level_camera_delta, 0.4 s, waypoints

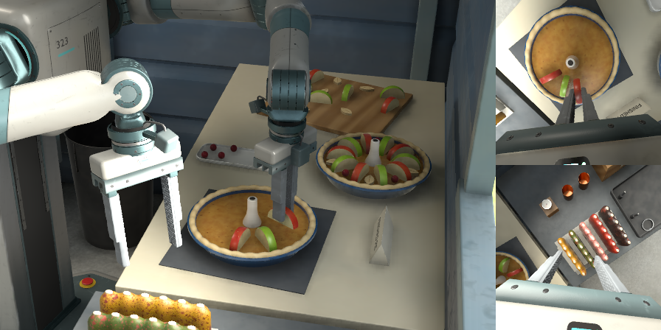R -143 740 1009, 10 99 -14, -82 0 -57, 80. L 78 864 1298, 0 100 0, 67 0 74, 15. Base. Camera 958, 1 51 86, 100 -1 0

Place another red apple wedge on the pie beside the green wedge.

R500500500500500500500 L501510501500500500498 B500500500
